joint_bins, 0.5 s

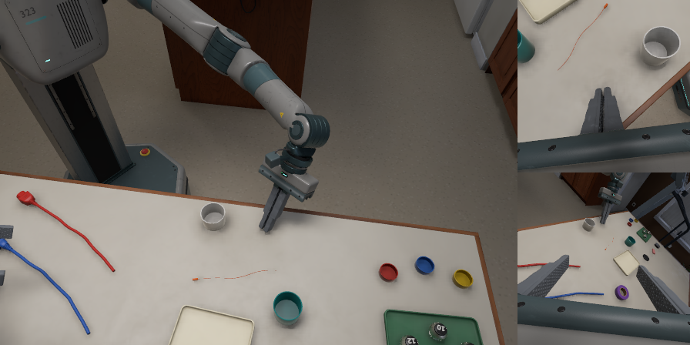R joints 23 56 12 104 -77 83 -62, 590 -410 213, 49 73 -48, 86 -32 38, 128. L joints 75 5 -53 29 -99 83 -73, 822 32 16, 0 -51 -86, -100 0 -1, 4. Torso joints 624. Camera 1122 -336 812, -42 47 -78, 75 67 0

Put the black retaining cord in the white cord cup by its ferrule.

128 128 128 128 128 128 128 255 133 133 129 142 131 136 142 0 128
